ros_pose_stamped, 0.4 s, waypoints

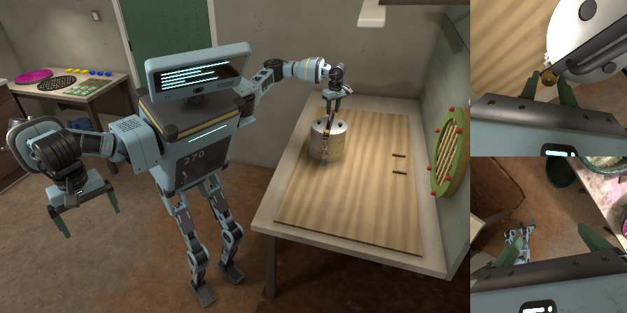R 379 -485 428, 0 0 -100, 0 -100 0, 110. L 189 717 209, 0 0 -100, -32 -95 0, 37. Base. Camera 1036 -499 973, -67 47 -58, 61 79 -7
right_pose: {position: {x: 0.3787, y: -0.4846, z: 0.4278}, orientation: {x: -1.000, y: 0.000, z: 0.000, w: 0.000}}
right_gripper: {position: 0.1100}
left_pose: {position: {x: 0.1891, y: 0.7174, z: 0.2086}, orientation: {x: -0.987, y: 0.163, z: 0.000, w: 0.001}}
left_gripper: {position: 0.0372}
base: {forward: 0.0000, left: 0.0000, turn_left: 0.000}

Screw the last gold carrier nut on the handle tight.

right_pose: {position: {x: 0.3787, y: -0.4846, z: 0.4281}, orientation: {x: -1.000, y: 0.000, z: 0.000, w: 0.000}}
left_pose: {position: {x: 0.1894, y: 0.7174, z: 0.2084}, orientation: {x: -0.997, y: 0.071, z: 0.000, w: 0.001}}
left_gripper: {position: 0.0222}
base: {forward: 0.0002, left: -0.0002, turn_left: 0.000}
